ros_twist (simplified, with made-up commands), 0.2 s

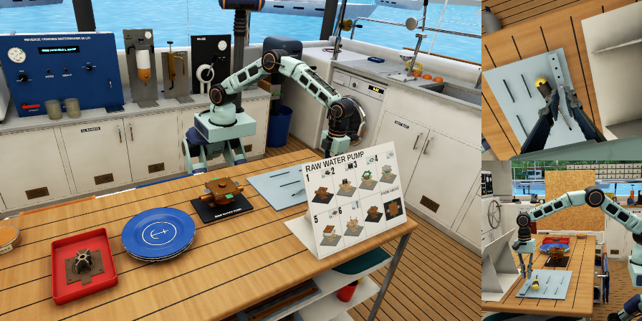R 630 186 80, 0 0 -100, 100 -1 0, 16. Base. Camera 1389 -648 745, -75 43 -50, 47 88 5

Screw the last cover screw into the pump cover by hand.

twist: {linear: {x: 0.000, y: 0.010, z: -0.100}, angular: {x: 0.00, y: 0.00, z: 0.06}}
gripper: {position: 0.016}
cmd_vel: {linear: {x: 0.000, y: 0.000}, angular: {z: 0.00}}
